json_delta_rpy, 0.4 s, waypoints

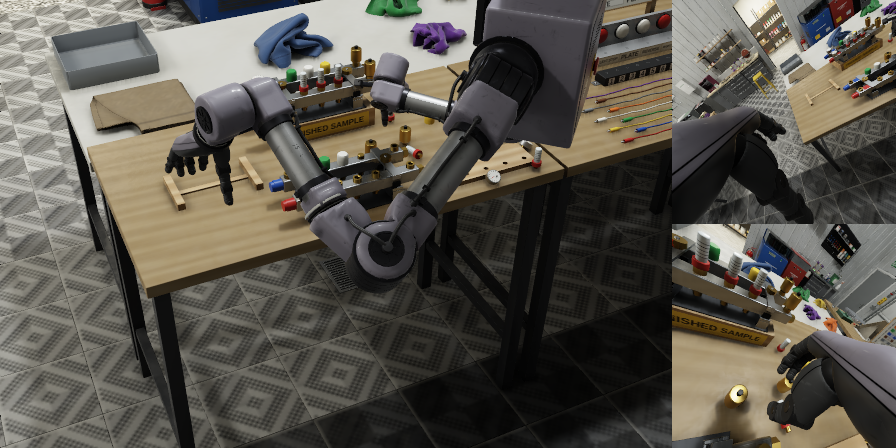R 432 -435 135, 1 -3 -100, 26 -97 3, 40, tips 15 19 124, 23 74 125, 5 74 125, -11 40 66, -27 37 59. L 480 401 458, 0 0 -100, -82 57 0, 96, tips 15 12 123, 26 -105 124, 5 -106 125, -16 -106 122, -40 -102 103. Base. Camera -173 1490 1335, 29 -74 -61, -93 -36 -1

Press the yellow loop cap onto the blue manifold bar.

{"right": {"position": {"x": -1.0, "y": -5.1, "z": -0.9}, "rotation": {"roll": -0.2, "pitch": 0.1, "yaw": 0.0}, "grip": 0.46, "thumb": {"thumb_x": 0.0, "thumb_y": -3.0, "thumb_z": 0.0}, "index": {"index_x": 0.0, "index_y": 4.0, "index_z": 0.0}, "middle": {"middle_x": 0.0, "middle_y": 4.0, "middle_z": 0.0}, "ring": {"ring_x": -0.2, "ring_y": -0.1, "ring_z": -0.5}, "little": {"little_x": -0.1, "little_y": 0.2, "little_z": -0.1}}, "left": {"position": {"x": 0.2, "y": -0.7, "z": -0.3}, "rotation": {"roll": -0.1, "pitch": -0.1, "yaw": 0.0}, "thumb": {"thumb_x": 0.0, "thumb_y": -0.1, "thumb_z": 0.0}}, "base": {"forward": 0.1, "left": 0.5, "turn_left": 0.1}}
